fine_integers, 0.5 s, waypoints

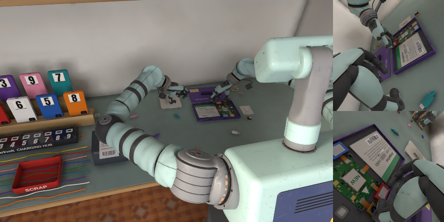R 633 -82 14, 0 0 -100, 8 100 0, 18, tips 14 18 91, 14 60 92, 6 38 59. L 611 125 72, 4 -17 -98, -25 95 -18, 19, tips 14 -17 90, 14 -62 91, 6 -37 62. Base. Camera -170 377 683, 75 -19 -63, -23 -97 1
63333,-8209,1411,-1258,-31380,45,1791,1421,1816,9077,1435,5981,9165,562,3754,5936,61061,12533,7167,-4027,30830,-2750,1927,1361,-1747,9031,1389,-6214,9129,553,-3654,6184,0,0,0

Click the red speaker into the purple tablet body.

63274,-8141,1339,-1257,-31379,52,845,1422,2336,9078,1433,5241,9167,562,3677,6193,61088,12555,7218,-4025,30831,-2744,1905,1379,-1747,9079,1389,-6230,9135,554,-3656,6196,-4,-11,-1
